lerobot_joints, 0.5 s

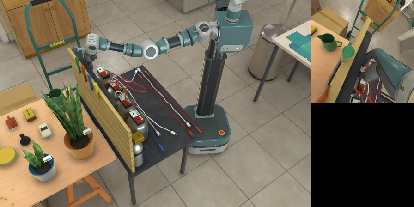R joints 63 70 50 33 -46 -99 66, 156 -848 1083, 25 3 -97, -88 -40 -24, 21, tips 13 28 124, 23 65 125, 6 64 125, -10 43 56, -22 41 51. Torso joints 736. Base. Camera 1501 -564 2334, -64 5 -77, 7 100 1
{"j1.pos": 63.0, "j2.pos": 69.5, "j3.pos": 49.6, "j4.pos": 33.5, "j5.pos": -46.0, "j6.pos": -98.8, "j7.pos": 66.5, "grip.pos": 22, "thumb_x.pos": 13.3, "thumb_y.pos": 28.3, "thumb_z.pos": 123.7, "index_x.pos": 22.7, "index_y.pos": 65.2, "index_z.pos": 125.5, "middle_x.pos": 6.2, "middle_y.pos": 63.9, "middle_z.pos": 124.7, "ring_x.pos": -10.4, "ring_y.pos": 42.7, "ring_z.pos": 56.5, "little_x.pos": -22.1, "little_y.pos": 41.5, "little_z.pos": 51.5, "t1.pos": 735.7, "forward.pos": 0.0, "left.pos": 0.0, "turn_left.pos": 0.0}

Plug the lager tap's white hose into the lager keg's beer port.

{"j1.pos": 52.1, "j2.pos": 63.9, "j3.pos": 60.0, "j4.pos": 54.1, "j5.pos": -48.4, "j6.pos": -107.7, "j7.pos": 55.9, "grip.pos": 23, "thumb_x.pos": 14.3, "thumb_y.pos": 28.3, "thumb_z.pos": 124.7, "index_x.pos": 23.7, "index_y.pos": 65.2, "index_z.pos": 125.5, "middle_x.pos": 6.2, "middle_y.pos": 65.1, "middle_z.pos": 125.0, "ring_x.pos": -10.3, "ring_y.pos": 41.6, "ring_z.pos": 63.8, "little_x.pos": -22.0, "little_y.pos": 40.3, "little_z.pos": 57.5, "t1.pos": 735.7, "forward.pos": 0.1, "left.pos": 0.0, "turn_left.pos": 0.0}
